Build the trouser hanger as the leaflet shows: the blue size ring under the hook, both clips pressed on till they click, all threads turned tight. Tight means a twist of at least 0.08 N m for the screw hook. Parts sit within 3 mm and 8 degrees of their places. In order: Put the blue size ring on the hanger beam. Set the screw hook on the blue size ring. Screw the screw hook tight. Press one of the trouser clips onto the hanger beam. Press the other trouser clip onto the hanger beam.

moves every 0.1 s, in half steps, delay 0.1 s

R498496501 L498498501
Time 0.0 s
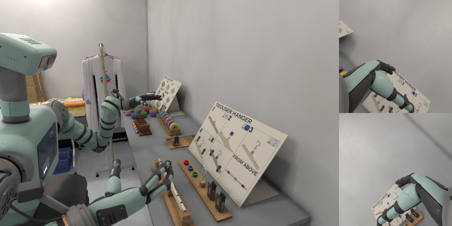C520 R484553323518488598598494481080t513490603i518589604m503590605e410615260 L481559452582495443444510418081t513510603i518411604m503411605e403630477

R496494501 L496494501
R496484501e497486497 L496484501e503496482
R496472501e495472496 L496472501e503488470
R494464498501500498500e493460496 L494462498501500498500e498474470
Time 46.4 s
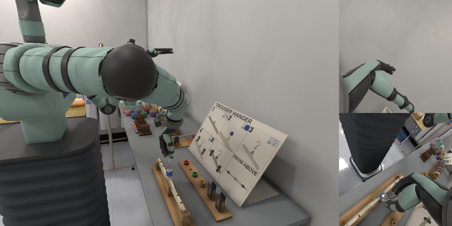C520 R498592393513592464467538586026t512520605i518559605m504559605e479511329 L495508492582495443443510418081t513510603i518411604m503411605e415580494

R507498502502614499500
R508496500502612499500
R508496498502614499500t501500499m499499500
R505498496499614498500
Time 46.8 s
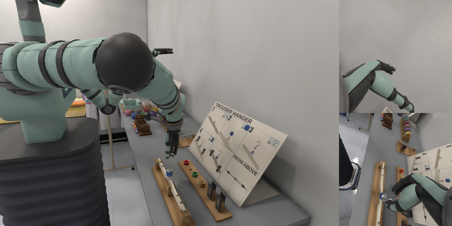C520 R500592393482593467545538581027t512520605i518559605m504559605e478507327 L495508492582495443443510418081t513510603i518411604m503411605e415581494

R505498494499614498500
R505496494502614499500t501501500
R502496493502614499500e508486521
R500498492499614498500
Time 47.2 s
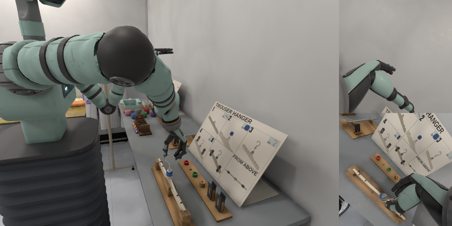C520 R500592392463593493591538518026t513519604i518559605m503559605e478504328 L495508492582495443443510418081t513510603i518411604m503411605e415581494

R497496490499614498500m501499499
R495498491500606500500
R496498495500566500500
hold
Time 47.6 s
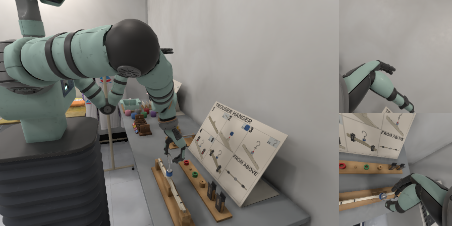C520 R501592391469593521577538448026t513520604i518559605m504558605e480501333 L495508492582495443443510418081t513510603i518411604m503411605e415580494

R498496501498504501500
hold
hold
R497488505500450500500t500501501m500500501
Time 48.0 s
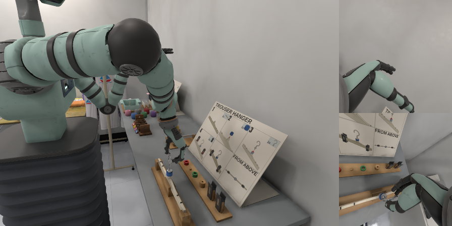C520 R501592391470593522574537444026t513520604i518559605m504558605e481501335 L495508492582495443443510418081t513510603i518411604m503411605e415580494

R498480509500402500500
R498476509500386500500e486498473
R496474507500384500500t500500499
R494480508501384502500t500499499
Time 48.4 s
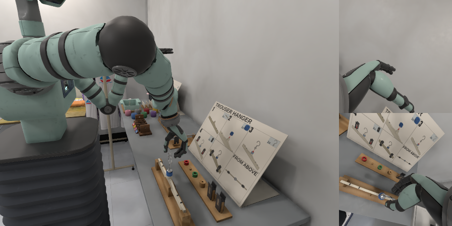C520 R501588392463593497593537505025t513521605i518559605m504559606e479501330 L495508492582495443443510418081t513510603i518411604m503411605e415580494

R492486509501386502500
R490494507500386500500
R489496505500384500500
R488496503501384502500
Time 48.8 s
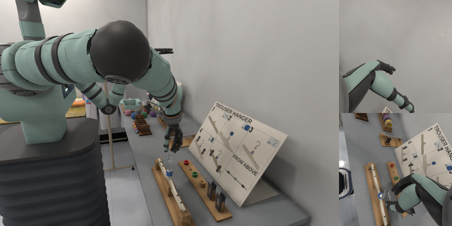C520 R500586393478593469555538574026t513520604i518559605m504558606e477503326 L495508492582495443443510418081t513510603i518411604m503411605e416581494

R488498501501384502500
R487498498500384500500
R488498495500384500500
R488498495500382500500
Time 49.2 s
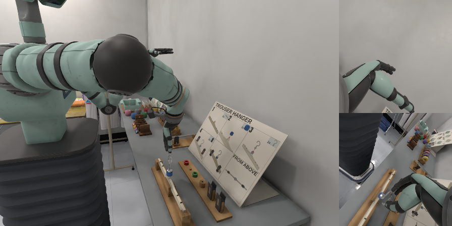C520 R498586393510593463477538590026t513520604i518559605m504558606e478508326 L495508492582495443443510418081t513510603i518411604m503411605e416581494

R490500495500382500500e511518518
R493508491498384501500e510516520 Le496498499
R495514491500394500500e510518520
R494524495500442500500
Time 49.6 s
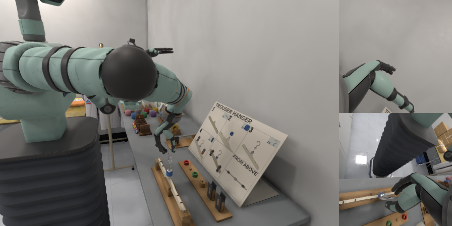C520 R498588392534593484416537539026t513520604i518559605m504558606e479512329 L495508492582495443443510418081t513510603i518411604m503411605e415580494

R500518500499498498500
R499514504498554499500
R500504508500596500500
R503498510502612499500
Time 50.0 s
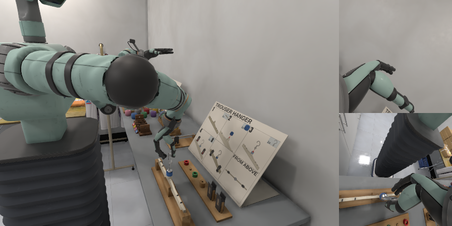C520 R498592392532593480421538549026t513520604i518559605m504558606e480515330 L495508492582495443443510418081t513510603i518411604m503411605e415581494

R504498507500614500500
R506498505500614500500t500501500m499500499
R506496505501614498500
R507496502501614498500e498476499
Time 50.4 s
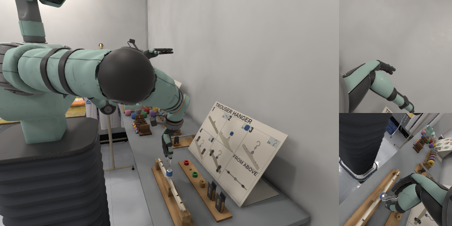C520 R499592393505592462487538591027t513519604i518559605m503559605e479512327 L495508492582495443443510418081t513510603i518411604m503411605e415581494

R508496500502612499500
R508496498502614499500t500501501
R505498496502614499500
R505498494500614500500
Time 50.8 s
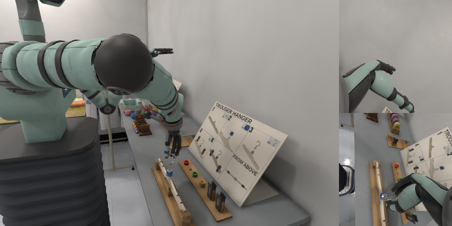C520 R500592393475593472561538569026t512520605i518559605m503559605e478507326 L495508492582495443443510418081t513510603i518411604m503411605e415580494

R505496494500614500500m501499500
R502496493499614498500t500500499
R500498492499614498500e510484526
R497498490499614498500
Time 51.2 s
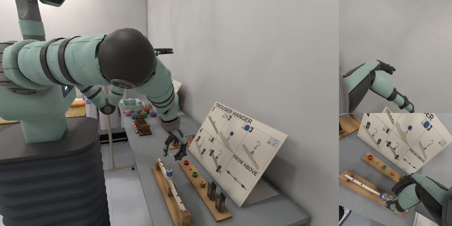C520 R500592392462593501593538498026t512520605i518559605m504559605e479505329 L495508492582495443443510418081t513510603i518411604m503411605e415580494

R495496491500606500500
R496496495500566500500
Rt501501500m499499500
hold
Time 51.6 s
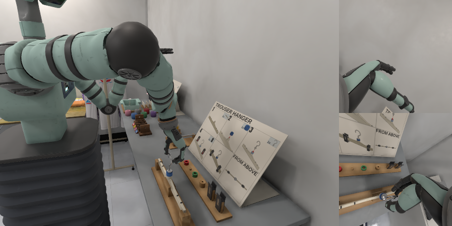C520 R501592391470593523575538445026t512519604i518559605m504559605e480502333 L495508492582495443443510418081t513510603i518411604m503411605e416581494

R498496501500500500500
hold
R498496501500492500500
R499488504498452501500
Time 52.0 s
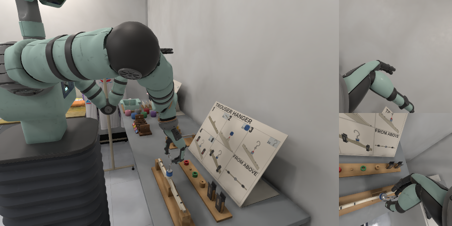C520 R501592391470593522575538445026t513520604i518559605m503558605e480502334 L495508492582495443443510418081t513510603i518411604m503411605e416581494

R498478509498408501500
R498474509500390500500m500501500
R496474509500386500500
R492480509500384500500
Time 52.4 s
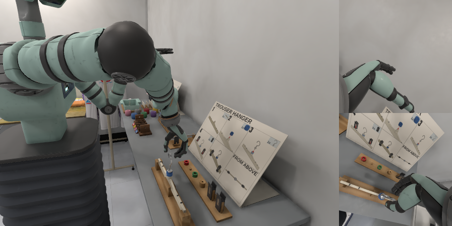C520 R501588392462593497593538504025t513520604i518559605m503558605e479503329 L495508492582495443443510418081t513510603i518411604m503411605e416581494

R491488507501384502500
R490494507501384502500e498512492
R489496505501384502500e498510494
R488498503501384502500e502516499
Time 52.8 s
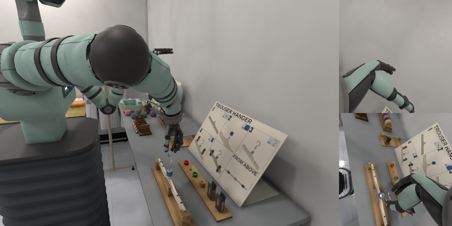C520 R500586393478592469555538574026t513520604i518559605m503559605e477505325 L495507492582495443443510418081t513510603i518411604m503411605e415581494

R488500501500384500500
R489494499500384500500
R488498495501384502500
R488498495501384502500
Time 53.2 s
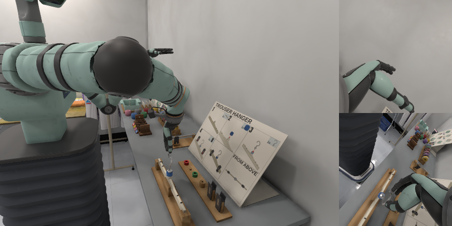C520 R499586393509592463477538590026t513520604i518559605m503559605e478509326 L495508492582495443443510418081t513510603i518411604m503411605e416581494

R490500495500384500500
R493508491500384500500
R495514491500394500500
R497520497498440501500
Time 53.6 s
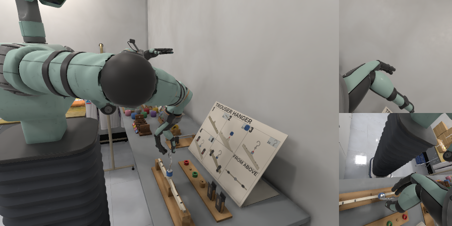C520 R498588391533593484416537540026t513520604i518559605m503559605e479514328 L495508492582495443443510418081t513510603i518411604m503411605e416581494

R498520501498498499500
R499514504499554498500e500498500
R500504508499594498500
R502500508499612498500
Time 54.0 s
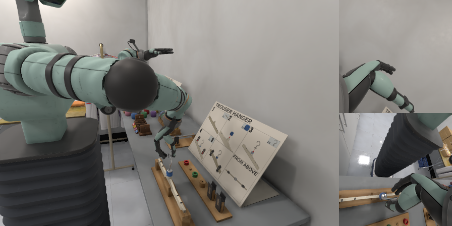C520 R498592392532593479422538549026t513520604i518559605m503559605e480516329 L495508492582495443443510418081t513510603i518411604m503411605e416581494

R504498507502614499500
R506496507502614499500
R507498504502614499500m500499500
R507498502501614498500
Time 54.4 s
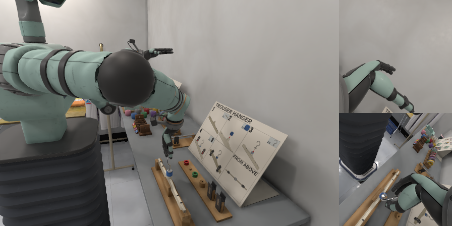C520 R499592393505592462487538591026t513520604i518559605m503559605e478513327 L495508492582495443443510418081t513510603i518411604m503411605e416581494

R506496500499614498500m501499500
R506496498502614499500
R507498496502614499500
R507496494499614498500m500499500
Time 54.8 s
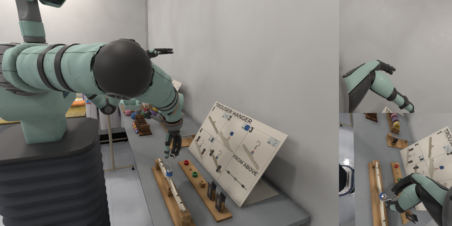C520 R500592393475593472562538569026t513520604i518559605m504559605e478509326 L495508492582495443443510418081t513510603i518411604m503411605e416581494

R504496493499614498500e506482515
R502498491502614499500
R500498492502614499500
R498498492499614498500m499499500
